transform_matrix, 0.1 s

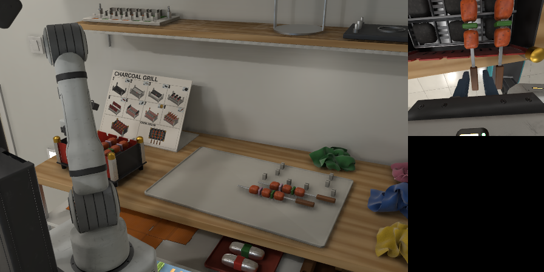R 298 384 989, 0 0 -100, 12 -99 0, 26. Base. Camera -457 -775 1638, 71 57 -42, 61 -79 -3
matrix: 0.992 0.123 0.002 0.298 0.123 -0.992 -0.003 0.384 0.001 0.003 -1.000 0.989; gripper: 0.026
base: 0.000 0.000 0.000

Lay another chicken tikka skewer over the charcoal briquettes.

matrix: 0.981 0.196 0.002 0.313 0.196 -0.981 -0.002 0.350 0.002 0.003 -1.000 1.023; gripper: 0.033
